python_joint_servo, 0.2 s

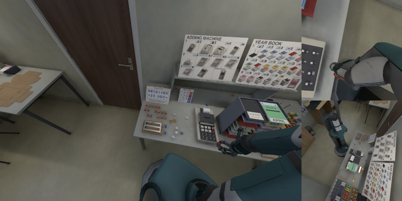R joints 13 23 138 19 79, 389 -41 146, 3 60 -80, -3 -80 -60, 0, tips 54 48 116, 20 48 121, 5 37 105. Torso joints 723. Base. Camera -2 218 865, 46 36 -81, 62 -79 0
arm.servo_j([0.232, 0.404, 2.402, 0.331, 1.384])
arm.gripper.move(0.000)
arm.move_thumb(0.054, 0.048, 0.116)
arm.move_index(0.020, 0.048, 0.121)
arm.move_middle(0.005, 0.037, 0.105)
torso.move(0.723)
base.move(0.000, 0.000, 0.000)

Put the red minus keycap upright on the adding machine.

arm.servo_j([0.232, 0.372, 2.404, 0.358, 1.384])
arm.move_thumb(0.053, 0.048, 0.116)
arm.move_middle(0.005, 0.038, 0.105)
torso.move(0.706)
